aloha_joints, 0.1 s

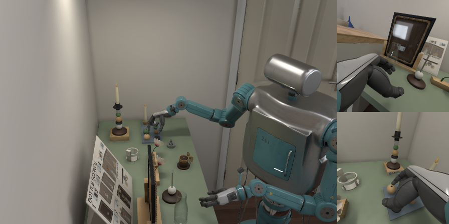R joints -16 29 59 104 45 -62 40, 324 -652 84, 53 20 -83, 35 -94 0, 31, tips 15 15 124, 15 79 125, 6 43 74. L joints 13 9 -50 108 -24 -38 100, 445 -91 66, 29 -82 -49, -96 -26 -12, 54, tips 15 -12 124, 21 -81 125, 4 -81 125. Torso joints 278. Base. Camera 1235 632 1068, -54 -69 -48, -79 61 2
[0.231, 0.159, -0.881, 1.883, -0.414, -0.668, 1.742, 0.56, 0.015, -0.012, 0.124, 0.021, -0.081, 0.125, 0.004, -0.081, 0.125, -0.278, 0.503, 1.029, 1.815, 0.787, -1.087, 0.700, 0.32, 0.015, 0.015, 0.124, 0.015, 0.079, 0.125, 0.006, 0.043, 0.074, 0.278, 0.000, 0.000, 0.000]

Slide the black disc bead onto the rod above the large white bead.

[0.231, 0.159, -0.881, 1.883, -0.415, -0.669, 1.742, 0.56, 0.015, -0.012, 0.124, 0.021, -0.081, 0.125, 0.004, -0.081, 0.125, -0.313, 0.455, 1.043, 1.744, 0.839, -1.000, 0.595, 0.32, 0.016, 0.015, 0.124, 0.015, 0.078, 0.125, 0.006, 0.043, 0.073, 0.278, 0.000, 0.000, 0.000]
